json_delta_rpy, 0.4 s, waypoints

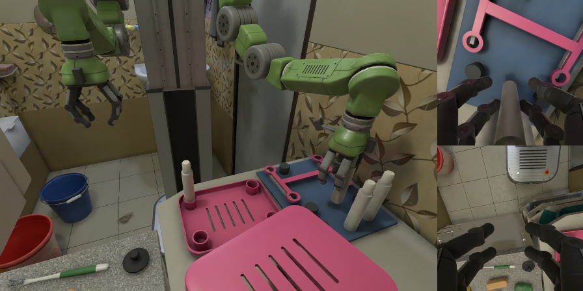R 335 -202 232, 0 0 -100, 0 100 0, 39, tips 18 -28 147, 18 27 146, -18 27 146, -18 -27 146. L 522 375 100, 1 0 -100, -50 87 0, 46, tips 18 31 147, 18 -31 146, -18 -19 150, -18 19 151. Base. Camera 901 2 487, -82 15 -55, 18 98 -1

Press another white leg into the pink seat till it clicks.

{"right": {"position": {"x": -0.6, "y": -0.8, "z": 0.1}, "rotation": {"roll": 0.1, "pitch": -0.1, "yaw": 0.0}, "grip": 0.32, "thumb": {"thumb_x": 0.0, "thumb_y": -0.2, "thumb_z": 0.0}, "index": {"index_x": 0.0, "index_y": 0.7, "index_z": 0.1}, "middle": {"middle_x": 0.0, "middle_y": 0.7, "middle_z": 0.1}, "ring": {"ring_x": 0.0, "ring_y": -0.7, "ring_z": 0.1}}, "left": {"position": {"x": 18.8, "y": -148.0, "z": 72.3}, "rotation": {"roll": -0.1, "pitch": 0.2, "yaw": 0.0}, "index": {"index_x": 0.0, "index_y": -0.4, "index_z": 0.4}, "middle": {"middle_x": 0.0, "middle_y": 16.0, "middle_z": -4.5}, "ring": {"ring_x": 0.0, "ring_y": -16.9, "ring_z": -5.2}}}
